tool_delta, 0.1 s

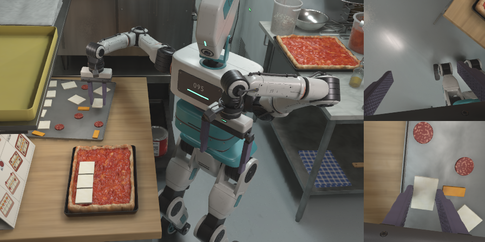R -311 1062 1571, -1 100 0, -100 -1 0, 45. L 176 810 933, 0 100 0, -78 0 63, 128. Base. Camera 1114, 4 59 81, 100 -7 0

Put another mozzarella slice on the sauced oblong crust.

R550497499501501498499 L500500500
